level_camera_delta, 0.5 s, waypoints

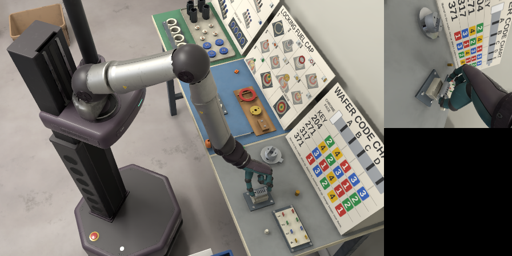R 203 1217 606, 14 80 -59, 95 5 30, 32, tips 16 14 125, 15 77 125, 6 45 62, -10 42 56, -22 42 51. Base. Camera 1275, -2 81 58, 100 3 0

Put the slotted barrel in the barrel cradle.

R500516500499500500486t500501500i500499500m500500500r501500500l500500500 B500500500
